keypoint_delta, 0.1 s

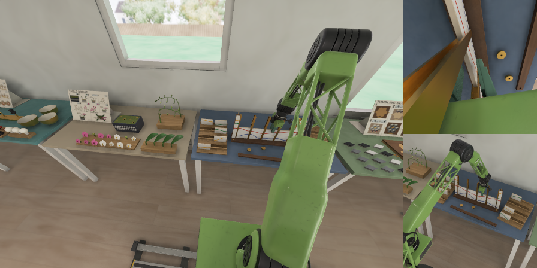R 557 722 781, 1 100 8, -11 8 -99, 28. Base. Camera 1588, 0 70 72, 100 0 0

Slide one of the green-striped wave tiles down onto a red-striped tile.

R500480500 B500500500
